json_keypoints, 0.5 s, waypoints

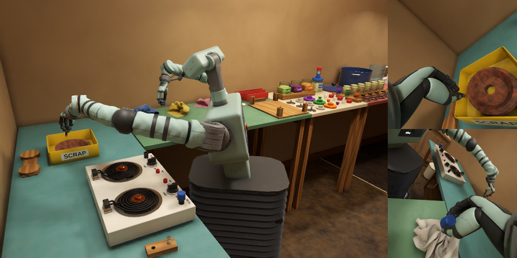R 419 -356 185, 0 0 -100, 26 97 1, 21, tips 12 22 105, 19 55 105, 5 56 105. L 768 62 160, 23 -11 -97, -88 41 -26, 3, tips 13 -31 104, 18 -46 105, 4 -47 105. Base. Camera 30 1209 663, 12 -92 -37, -99 -14 1
{"right": {"points": [418.2, -356.8, 304.8, 413.5, -376.0, 184.7, 424.0, -336.6, 184.9], "thumb": [12.1, 22.0, 104.5], "index": [19.2, 54.8, 105.3], "middle": [5.2, 55.9, 104.8]}, "left": {"points": [739.7, 75.6, 276.0, 757.9, 67.1, 157.2, 777.8, 57.8, 163.0], "thumb": [13.1, -31.0, 104.4], "index": [18.0, -45.7, 104.9], "middle": [3.7, -46.9, 105.4]}, "base": [0.0, 0.0, 0.000]}

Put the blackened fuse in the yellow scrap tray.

{"right": {"points": [418.5, -356.6, 304.7, 415.6, -368.8, 184.6, 422.3, -343.7, 184.7], "thumb": [13.1, 35.0, 100.5], "index": [18.6, 48.8, 103.3], "middle": [5.2, 48.9, 101.8]}, "left": {"points": [740.2, 75.9, 275.6, 759.6, 66.7, 157.1, 777.1, 58.5, 162.3], "thumb": [13.1, -35.9, 103.0], "index": [17.7, -43.5, 104.4], "middle": [3.8, -44.8, 104.6]}, "base": [2.6, 5.0, -0.079]}
